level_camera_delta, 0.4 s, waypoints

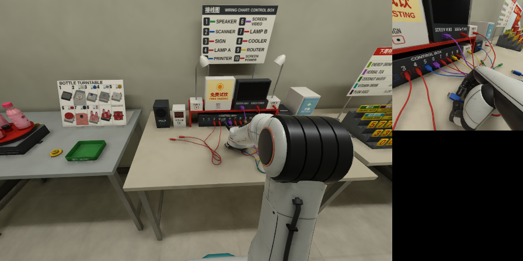R 218 624 701, -27 86 43, 85 -1 53, 3, tips 25 47 154, 26 81 157, 9 62 104, -14 57 92, -30 56 83. Base. Head -3 37. Camera 622, 0 60 80, 100 0 0

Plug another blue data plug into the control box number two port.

R500500500500500500497t500507498i501493497m500500493r500500493l501501494 B500500500
